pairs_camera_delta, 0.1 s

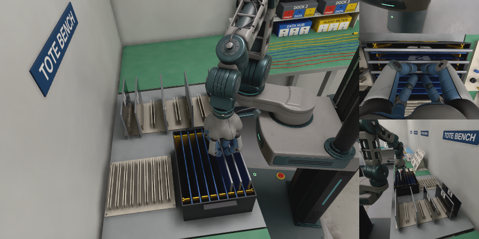R 137 93 793, 10 71 70, -61 60 -52, 18, tips 0 -19 156, 19 0 156, 0 18 157, -18 0 157. Base. Camera 795, -7 -71 -70

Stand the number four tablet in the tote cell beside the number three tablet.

position x=+0 y=-3 z=-3 grip=+1 thumb thumb_x=+0 thumb_y=+0 thumb_z=+0 index index_x=+2 index_y=+0 index_z=+1 middle middle_x=+0 middle_y=+2 middle_z=+0 ring ring_x=-2 ring_y=+0 ring_z=+0 | base forward=+0 left=+0 turn_left=+0.0
